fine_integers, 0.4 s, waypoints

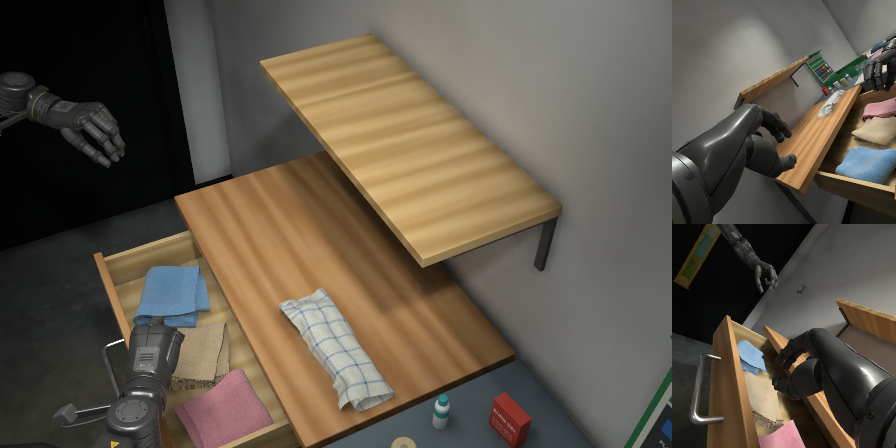R 416 -110 811, 27 57 -77, 32 70 64, 17, tips 15 29 124, 24 61 125, 6 61 125, -10 40 66, -22 39 59. L 459 276 921, 43 -52 -74, -48 56 -67, 26, tips 15 -26 124, 24 -67 125, 6 -67 125, -10 -40 66, -22 -39 59. Base. Camera 348 -911 1771, 32 66 -68, 89 -45 -1
41626,-11025,81066,6090,27549,9877,1685,1546,2945,12447,2350,6141,12539,621,6119,12525,-971,4013,6616,-2169,3872,5927,45869,27630,92056,-9419,25573,-9906,2614,1496,-2602,12442,2383,-6721,12529,623,-6712,12494,-1012,-4028,6569,-2158,-3905,5934,0,0,0

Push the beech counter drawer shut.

38343,-9449,79833,7673,26350,10405,226,1453,3745,12450,2354,5346,12547,621,5319,12532,-981,4027,6557,-2118,3902,5843,45856,27625,92059,-9426,25574,-9911,2607,1498,-2596,12416,2386,-6715,12531,626,-6710,12498,-1016,-4019,6570,-2108,-3902,5853,3,-1,-1
